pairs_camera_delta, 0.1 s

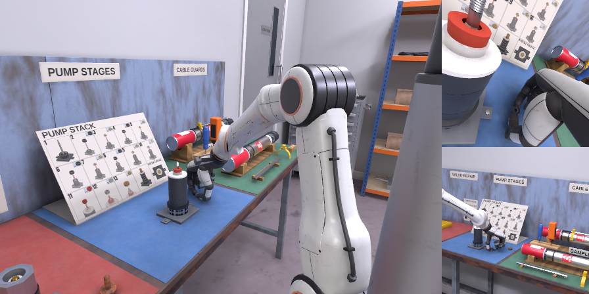R -84 185 1022, -7 95 31, -61 -29 74, 8, tips 24 46 155, 25 88 157, 9 62 105, -14 57 92, -30 55 84. Camera 1281, 3 -95 -30

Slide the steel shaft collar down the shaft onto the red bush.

position x=+0 y=+0 z=+0 grip=-5 thumb thumb_x=+0 thumb_y=+2 thumb_z=+0 index index_x=+1 index_y=-5 index_z=+0 middle middle_x=+0 middle_y=+0 middle_z=+1 ring ring_x=+0 ring_y=+0 ring_z=+1 little little_x=+0 little_y=+0 little_z=+1
